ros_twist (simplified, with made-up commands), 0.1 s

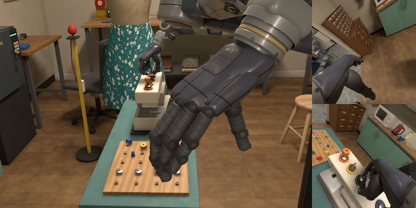R 452 -563 226, -4 12 -99, 94 34 0, 11, tips 17 28 106, 18 64 108, 6 45 64, -10 43 57, -22 42 51. L 379 469 451, 0 0 -100, -96 -29 0, 96, tips 15 12 123, 21 -106 124, 4 -106 125, -13 -107 122, -28 -104 102. Base. Camera 437 805 661, 0 -92 -39, -100 2 -4

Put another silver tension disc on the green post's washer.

right_twist: {linear: {x: -0.002, y: 0.001, z: -0.031}, angular: {x: 0.00, y: 0.00, z: 0.00}}
right_gripper: {position: 0.000}
right_thumb: {thumb_x: 0.000, thumb_y: 0.000, thumb_z: 0.000}
right_index: {index_x: 0.000, index_y: 0.000, index_z: 0.000}
right_middle: {middle_x: 0.000, middle_y: 0.000, middle_z: 0.000}
right_ring: {ring_x: 0.000, ring_y: 0.000, ring_z: 0.000}
right_little: {little_x: 0.000, little_y: 0.000, little_z: 0.000}
left_twist: {linear: {x: 0.000, y: 0.000, z: 0.000}, angular: {x: 0.00, y: 0.00, z: 0.00}}
left_gripper: {position: 0.096}
left_thumb: {thumb_x: 0.000, thumb_y: 0.000, thumb_z: 0.000}
left_index: {index_x: 0.000, index_y: 0.000, index_z: 0.000}
left_middle: {middle_x: 0.000, middle_y: 0.000, middle_z: 0.000}
left_ring: {ring_x: 0.000, ring_y: 0.000, ring_z: 0.000}
left_little: {little_x: 0.000, little_y: 0.000, little_z: 0.000}
cmd_vel: {linear: {x: 0.000, y: 0.000}, angular: {z: 0.00}}
